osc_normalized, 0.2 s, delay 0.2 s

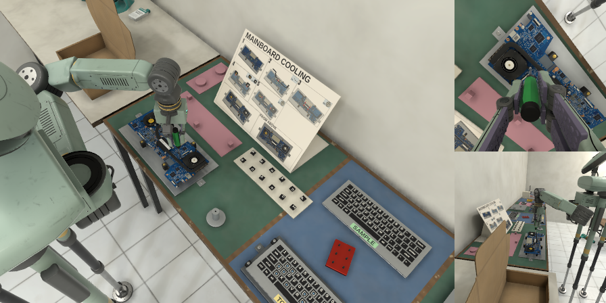R 526 85 144, 0 0 -100, -74 68 0, 20. Base. Camera 223 -519 974, 38 45 -81, 77 -64 0

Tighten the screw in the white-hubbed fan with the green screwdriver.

[0.000, 0.001, 0.018, 0.002, -0.002, -0.318, 1.00, 0.000, 0.000, 0.000]
